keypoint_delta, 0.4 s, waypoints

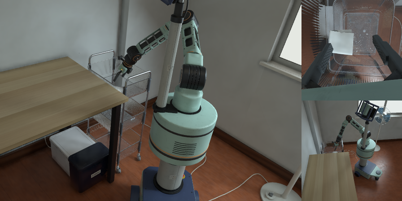R -92 914 1684, -36 90 23, 54 0 84, 80. Camera 1636, 7 53 84, 99 -13 0

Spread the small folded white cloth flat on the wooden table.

R500507500500500500500500500
